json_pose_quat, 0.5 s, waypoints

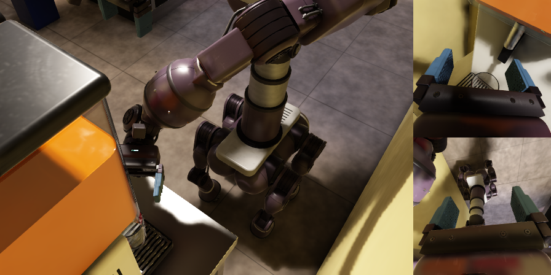R 505 -145 1330, 0 0 -100, 0 -100 0, 94. L 744 61 1129, 81 57 -14, 58 -81 0, 94. Camera 948 405 1788, -50 -37 -79, -60 80 1
{"right": {"position": [0.505, -0.145, 1.330], "rotation": [0.000, -1.000, 0.000, 0.001], "gripper": 0.094}, "left": {"position": [0.744, 0.061, 1.129], "rotation": [0.199, -0.720, -0.231, -0.624], "gripper": 0.094}}

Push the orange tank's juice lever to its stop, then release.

{"left": {"position": [0.777, 0.076, 1.128], "rotation": [0.199, -0.718, -0.229, -0.626]}}
